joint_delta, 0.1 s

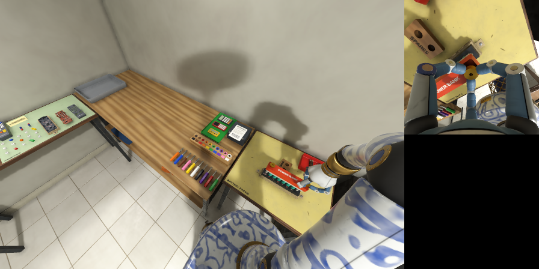R joints -11 20 -22 118 11 44 142, 449 -57 890, 0 -1 -100, -94 -35 0, 21, tips 0 -20 132, 16 9 132, -16 8 132. Torso joints 486. Base. Camera 2 196 1505, 51 38 -77, 59 -81 0

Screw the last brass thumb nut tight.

R511498513500493500446501t500499500i501501500m499501500 B500500500
